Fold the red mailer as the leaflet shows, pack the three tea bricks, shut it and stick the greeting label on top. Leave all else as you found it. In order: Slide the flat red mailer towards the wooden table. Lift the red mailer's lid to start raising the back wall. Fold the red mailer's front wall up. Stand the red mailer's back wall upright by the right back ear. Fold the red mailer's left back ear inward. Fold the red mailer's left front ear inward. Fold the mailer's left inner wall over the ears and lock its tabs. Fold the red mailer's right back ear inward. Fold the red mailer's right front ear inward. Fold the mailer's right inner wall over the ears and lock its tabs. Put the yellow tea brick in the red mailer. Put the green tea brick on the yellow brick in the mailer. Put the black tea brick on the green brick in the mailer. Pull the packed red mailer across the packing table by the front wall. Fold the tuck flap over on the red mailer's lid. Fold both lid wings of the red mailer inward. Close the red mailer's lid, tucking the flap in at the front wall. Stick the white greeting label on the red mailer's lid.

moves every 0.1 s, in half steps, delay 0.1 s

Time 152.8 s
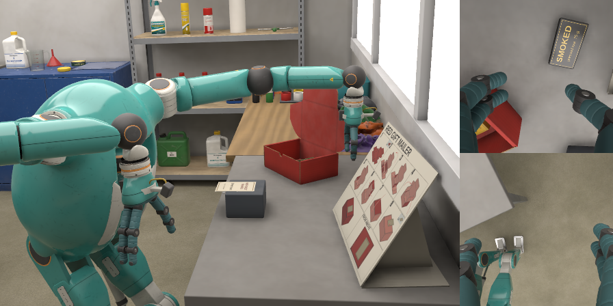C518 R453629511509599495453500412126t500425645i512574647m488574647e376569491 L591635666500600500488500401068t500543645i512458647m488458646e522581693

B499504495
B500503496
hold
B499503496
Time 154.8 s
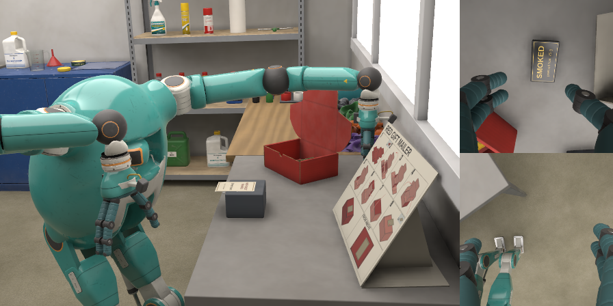C518 R441629520508599494441500419126t500425645i512574647m488574647e362569511 L600635654500600500475500403068t500543645i512458647m488458646e535581690

L501502480500502500500
hold
L500500500
hold
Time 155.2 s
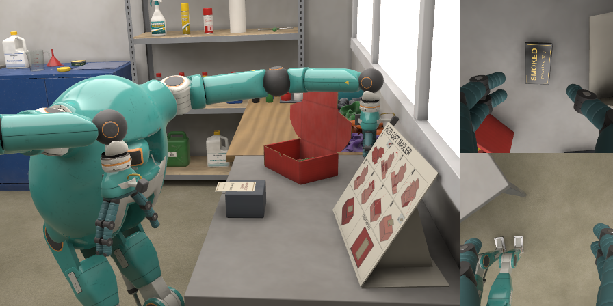C518 R441629520508599494441500419126t500425645i512574647m488574647e362569511 L600635651500600500473500404071t500545645i512456647m488457646e535581687

L500508500
L496546498
L492586497500498500500
L493598498
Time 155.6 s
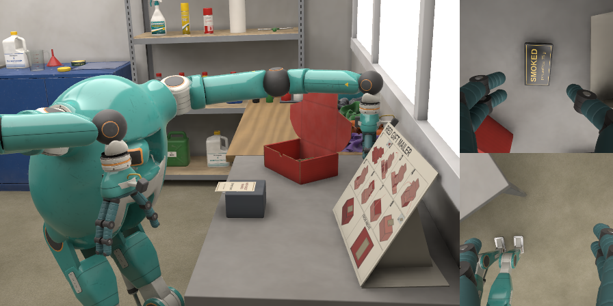C518 R441629520508599494441500419126t500425645i512574647m488574647e362568511 L600639651500600500473500404071t500545645i512456647m488457646e535583688

L496586498
L497572497
L499558499
L500534500
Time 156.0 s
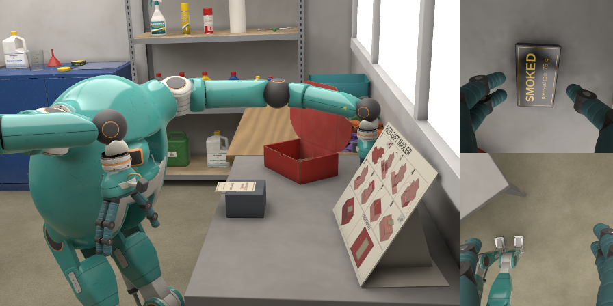C518 R441629520508599494441500419126t500425645i512574647m488574647e362569511 L599658651500600500474500403071t500545645i512456647m488457646e535592688

hold
hold
Lt500496500i500504500m500504500
Lt500488500i500512500m500512500
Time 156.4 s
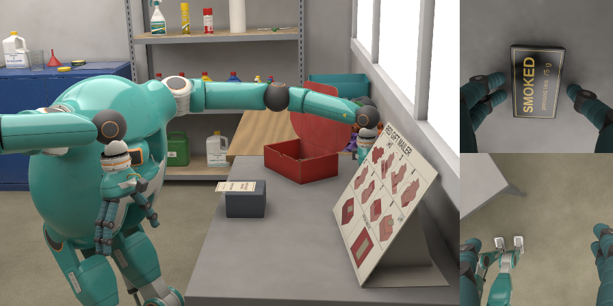C518 R441629520508599494441500419126t500425645i512574647m488574647e362569511 L599662650500600501474500403071t500545645i512456646m488457646e535594688

Lt500488500i500512500
Lt500488500i500512500m500512500
Lt500488500i500512500m500512500
Lt500497500i500501500m500502500
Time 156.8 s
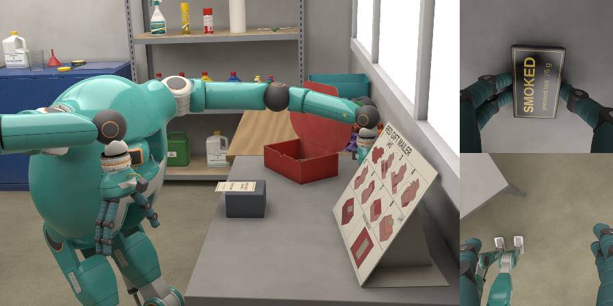C518 R441629520508599494441500419126t500425645i512574647m488574647e362569511 L599662651500600501474501403052t500535646i512466646m488466646e535594688

Lt500491498i500506499m500506499
Lt500485496i500510498m500510498
Lt500483495i500512497m500512497
Lt500482495i500514497m500514497
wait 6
L500452500
L500400500
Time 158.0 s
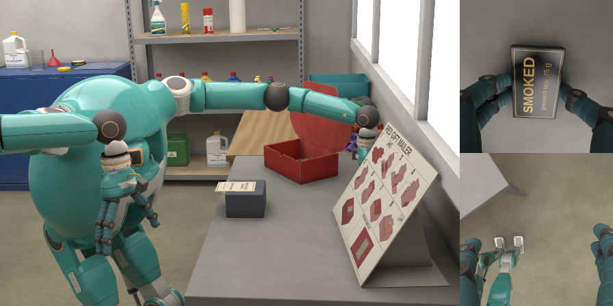C518 R441629520508599494441500419126t500425645i512574647m488574647e362569511 L599662651500600501474501403050t500533645i512466646m488466646e535594688

L491376502499502499500
L476390503500508500500
L450424510500516500500
L424462517500524500500
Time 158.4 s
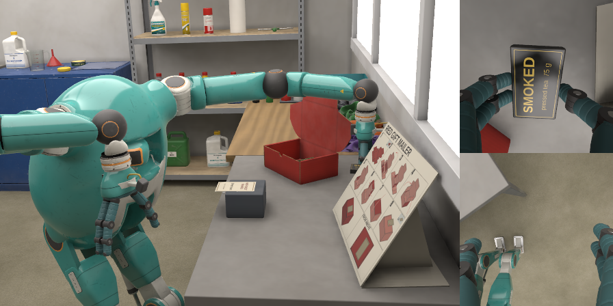C518 R441629520508599494441500419126t500425645i512574647m488574647e362569511 L596640651501600500471500404050t500533645i512466646m488466646e535583693

L416486541501528499500
L421496571501534499500
L430502592500536500500
L442502603501536501500
